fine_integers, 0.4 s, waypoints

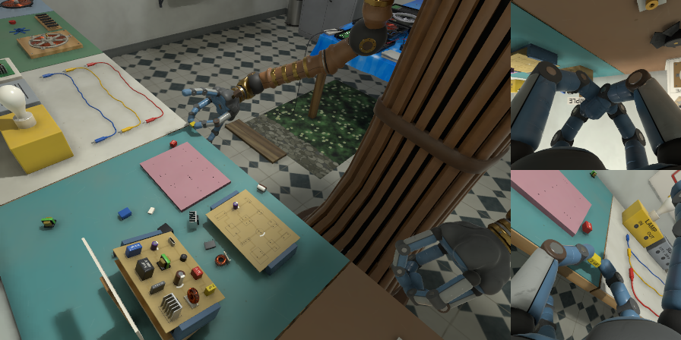R 455 -485 41, 96 17 -21, 17 -98 -1, 15, tips 0 -17 178, 124 0 173, 0 18 178, -128 0 171. L 393 274 134, 73 -26 -64, -18 82 -54, 0, tips 0 -3 135, 8 6 152, -2 -6 153, -6 7 153. Base. Camera 765 310 652, -42 -57 -70, -84 54 6
45469,-48514,4069,-23459,-1998,-19000,1540,0,-1652,17832,12420,0,17303,40,1847,17837,-12789,1,17113,39283,27364,13390,-5031,22773,-5853,0,0,-320,13536,813,550,15248,-206,-565,15317,-626,725,15284,0,0,0

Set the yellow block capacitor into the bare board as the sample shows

46108,-46554,6122,-26427,-2393,-15003,106,0,-882,17458,11820,0,17603,39,748,17238,-12089,1,17513,39331,27378,13367,-5032,22779,-5839,0,0,811,16210,713,-199,2813,81,-970,2660,-1091,-164,2493,-4,-47,-6
